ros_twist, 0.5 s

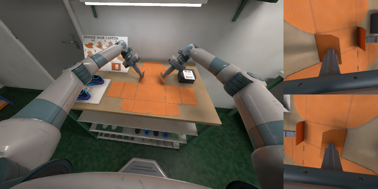R 780 -112 61, 1 54 -84, -2 -84 -54, 0. L 784 77 61, -2 -54 -84, -2 -84 54, 0. Base. Head 6 49. Camera 135 7 553, 65 7 -75, 10 -100 0

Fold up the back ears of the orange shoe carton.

right_twist: {linear: {x: 0.001, y: 0.059, z: -0.053}, angular: {x: -0.05, y: 0.00, z: 0.00}}
right_gripper: {position: 0.000}
left_twist: {linear: {x: -0.001, y: -0.058, z: -0.055}, angular: {x: 0.04, y: -0.01, z: 0.00}}
left_gripper: {position: 0.001}
cmd_vel: {linear: {x: 0.000, y: 0.000}, angular: {z: 0.000}}
head: {pan: 0.00, tilt: 0.00}
